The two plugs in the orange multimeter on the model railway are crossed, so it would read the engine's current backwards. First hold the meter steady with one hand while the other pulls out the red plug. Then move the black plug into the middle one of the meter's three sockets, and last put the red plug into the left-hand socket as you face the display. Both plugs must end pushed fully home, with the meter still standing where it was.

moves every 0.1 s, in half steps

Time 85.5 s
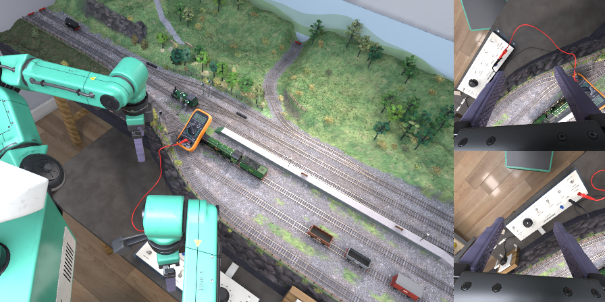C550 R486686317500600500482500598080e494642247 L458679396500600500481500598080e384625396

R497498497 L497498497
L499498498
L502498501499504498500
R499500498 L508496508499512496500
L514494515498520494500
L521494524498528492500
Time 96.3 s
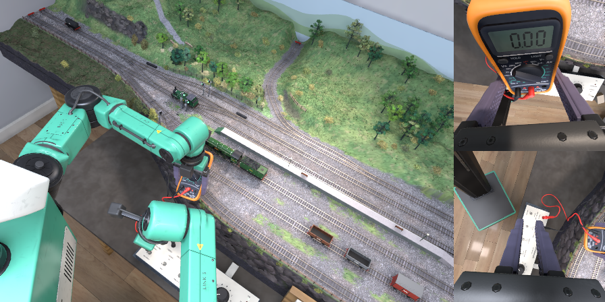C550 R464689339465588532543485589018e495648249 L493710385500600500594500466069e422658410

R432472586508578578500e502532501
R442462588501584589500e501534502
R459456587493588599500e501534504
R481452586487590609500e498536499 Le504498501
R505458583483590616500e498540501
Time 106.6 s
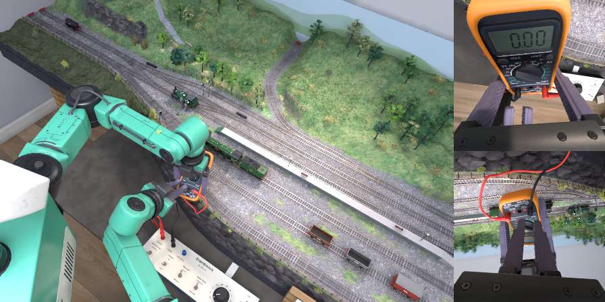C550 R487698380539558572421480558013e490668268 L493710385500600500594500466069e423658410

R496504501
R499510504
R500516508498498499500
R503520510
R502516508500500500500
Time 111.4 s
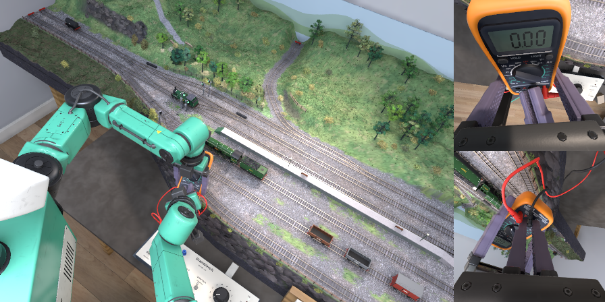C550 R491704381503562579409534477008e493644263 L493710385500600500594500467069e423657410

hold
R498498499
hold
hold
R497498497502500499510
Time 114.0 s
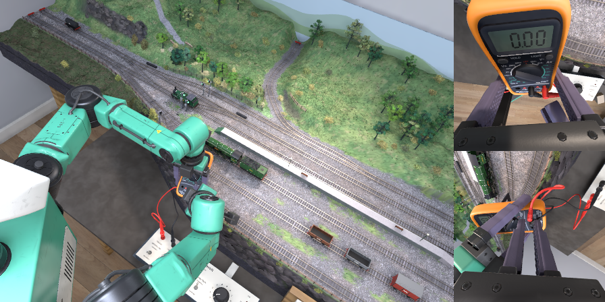C550 R496699376485573567452554431013e478618276 L493710385500600500594500467069e423658410

hold
hold
hold
R499502498
R500506500502502499500
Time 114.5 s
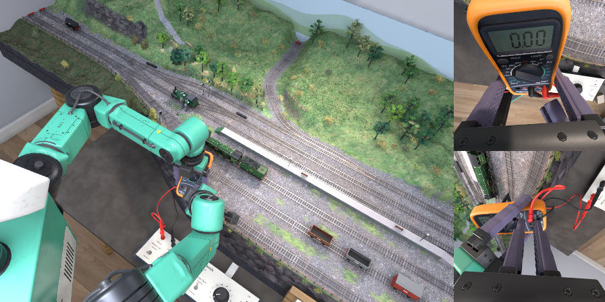C550 R496700376485573567452554431013e478619276 L493710385500600500594500467069e423658410

R501512504e516522500
R502516508e516526504
R502512506e510522508
R501506502e505514505
hold
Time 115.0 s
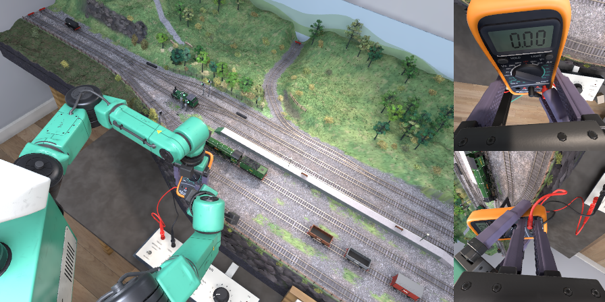C550 R496703378485572567451554431013e481623277 L493710385500600500594500467069e423658410

R497498497
hold
R497498497500500500487
hold
hold
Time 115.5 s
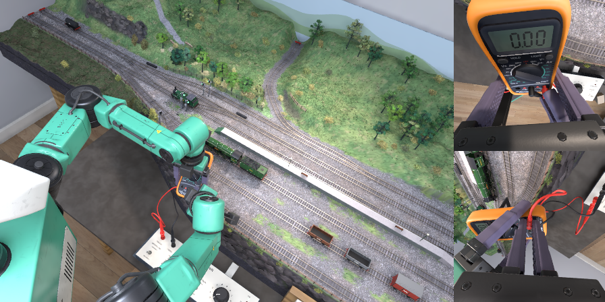C550 R496703378485572567451554431008e481623277 L493710385500600500594500467069e423658410

hold
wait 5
R497492495
R495486489e504496491
R492476484e506492482
R491472480501504504500
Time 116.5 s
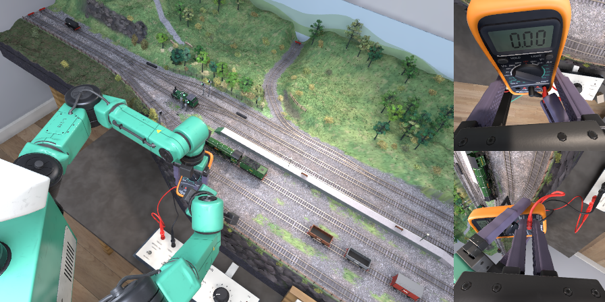C550 R496701376486573567451554432008e481622274 L493710385500600500594500466069e423658410

R490478484506522515500
R487486491510542529500
R483492498515562542500
R480498503517576547500
R480500501518582551500
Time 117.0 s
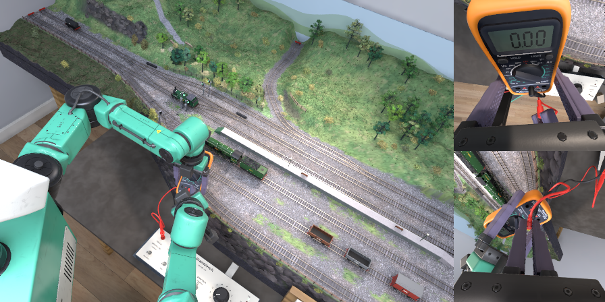C550 R493698375495564577419543459008e489629261 L493710385500600500594500467069e423658410

R484498500518584551500
R486496502520586551500e519628495
R485498504520586551500e500602525
R481498507520584551500e489584546
R479498508520584551500e479570563
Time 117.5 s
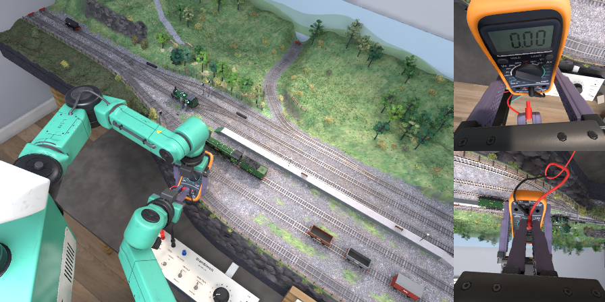C550 R488698376531557576410492542008e494659261 L493710385500600500594500466069e423658410

R481498507520584551500e472556574
R483500505517578547500e466544575
R487506507511556534500e469528562
R492514510507534519500
R499514511504516507500
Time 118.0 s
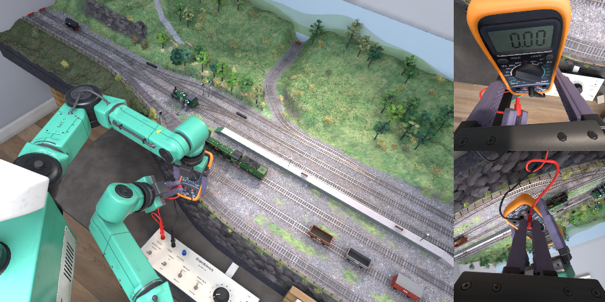C550 R485700379549563559456459580008e486670277 L493710385500600500594500467069e423658410

R500512506
R499506502
hold
hold
R501500498
R504504499
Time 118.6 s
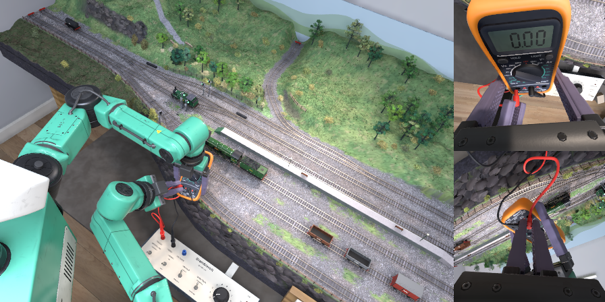C550 R485702380550563559458458581008e485671278 L493710385500600500594500466069e423658410

R502506501
R501506504
R499508504
R499508504
hold
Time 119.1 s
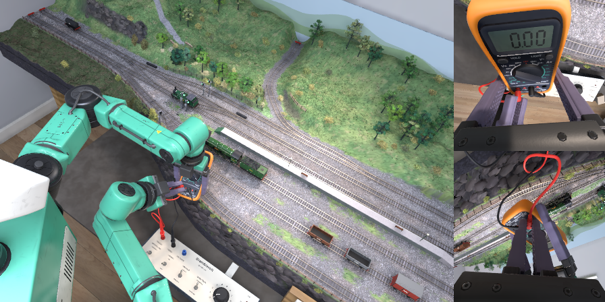C550 R486704382550563559458458581008e485671279 L493711385500600500594500466069e422658410

R500504500
hold
hold
R501510504
R502516508
R502518508
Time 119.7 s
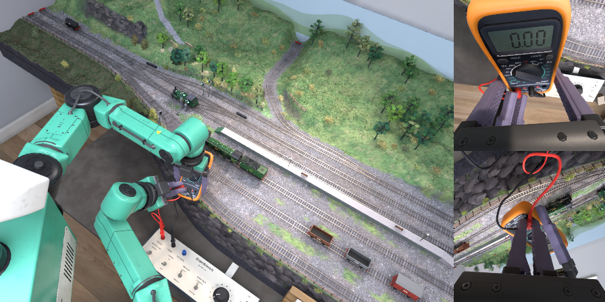C550 R486705382551563559458458581008e484672279 L493711386501600501594500466069e422658410

R502512506
R499502498
R498492492
R498490492
hold
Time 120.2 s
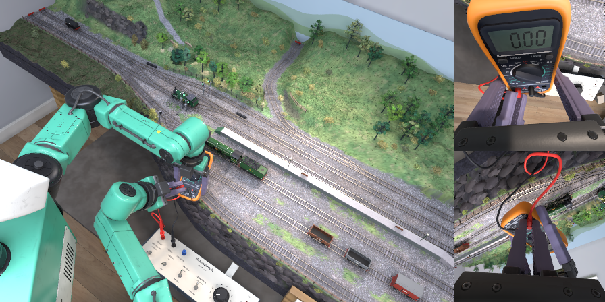C550 R486704382550564559458458581008e485672279 L493710385500600500594500466069e423658410

hold
hold
R498498499500500500510
R498498499500500500505
hold
hold
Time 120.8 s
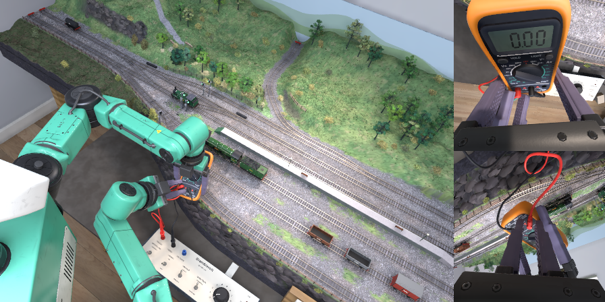C550 R486704382550564559458459581013e485672279 L493710385500600500594500466069e423658410

hold
hold
R497496495
R496490491
R495480483
R495470472
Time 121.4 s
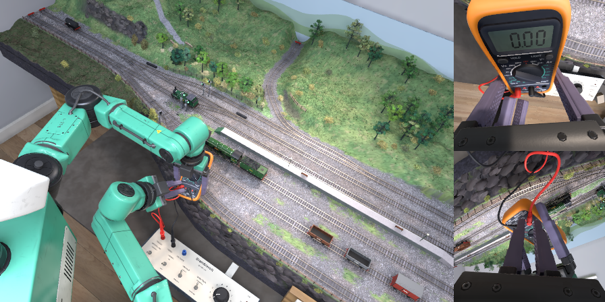C550 R486702381550564559458458581013e485672278 L493710385500600500594500467069e423658410

R497462457e518482475
R501454440
R506452428
R508452421
R506460430
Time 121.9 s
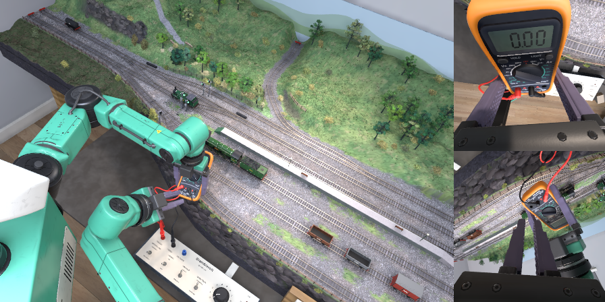C550 R487690363550563559458458580013e491669266 L493710385500600500594500467069e423658410

R503472450
R501484473
R499492490
hold
hold
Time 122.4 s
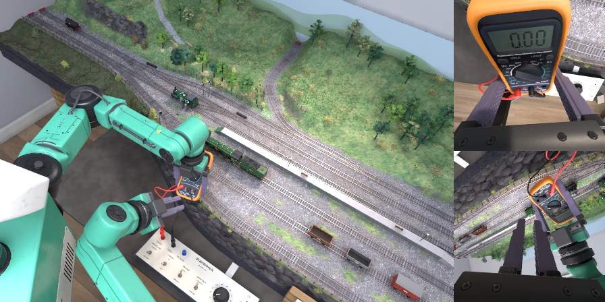C550 R487687359550564559458458581013e492668261 L493710385500600500594500467069e423658410

hold
hold
hold
R498498494
hold
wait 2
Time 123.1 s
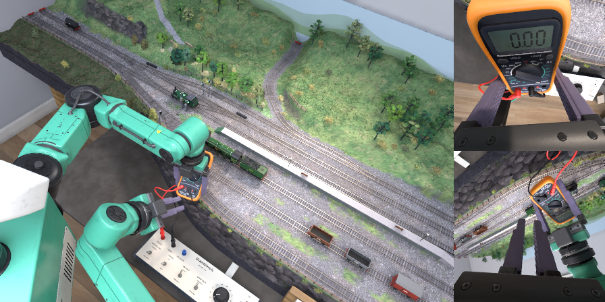C550 R488687358550564559458458581013e492668261 L493710385500600500594500467069e423658410

L494496510500502500500
L491494527500504500500
L485494554500508500500
L481494575502510499500
L477492593502512499500
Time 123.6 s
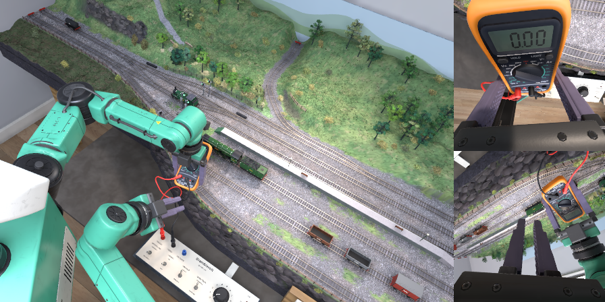C550 R488687358550564559458458581013e492668261 L490710396500600499592500462069e417656410

L475490602502514499500
L475494602502514499500
L479498601502512499500
L489506598504510499500
L496516596504510499500
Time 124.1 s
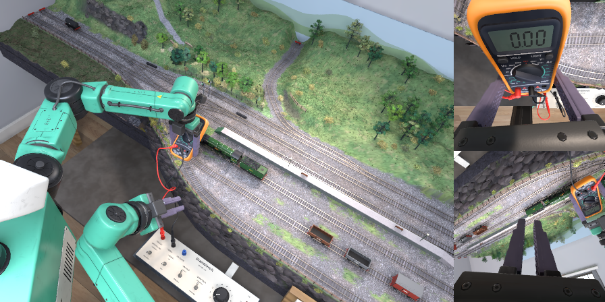C550 R487687358550564559458458581013e492668260 L485710421500600499588500452069e412654411

L501524591504510499500
L503530584502508499500
L504538569502506499500
L505544550504504499500
L505546528
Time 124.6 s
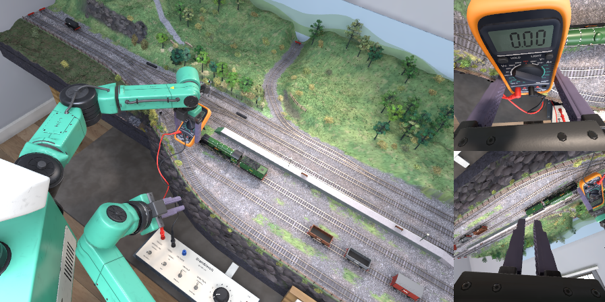C550 R488687358550564559458459581013e492668260 L486720444500600499584500445069e420658410

L504542509
L502532499
L501522498
L501512498
L499506496
